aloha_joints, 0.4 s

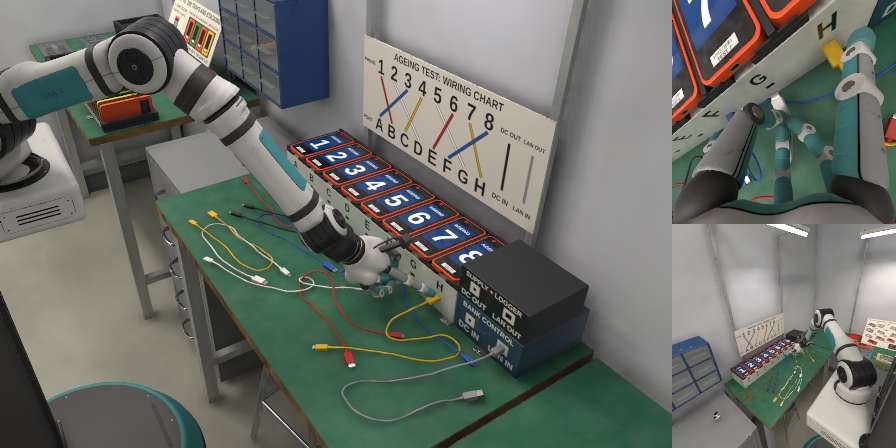R joints 41 61 83 81 27 65, 677 -387 48, 65 3 -76, -76 -3 -65, 1, tips 0 -7 143, 98 -32 141, 7 7 144, -7 6 144, -89 -29 145. Torso joints 737. Base. Camera 83 -1174 861, 42 71 -57, 86 -51 -1
[0.714, 1.064, 1.440, 1.410, 0.469, 1.134, 0.01, 0.000, -0.007, 0.143, 0.098, -0.032, 0.141, 0.007, 0.007, 0.144, -0.007, 0.006, 0.144, -0.089, -0.029, 0.145, 0.737, 0.000, 0.000, 0.000]

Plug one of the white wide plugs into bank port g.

[0.710, 1.070, 1.422, 1.373, 0.468, 1.171, 0.00, 0.000, -0.006, 0.142, 0.100, -0.033, 0.139, 0.004, 0.006, 0.143, -0.004, 0.006, 0.143, -0.089, -0.029, 0.145, 0.737, 0.000, 0.000, 0.000]
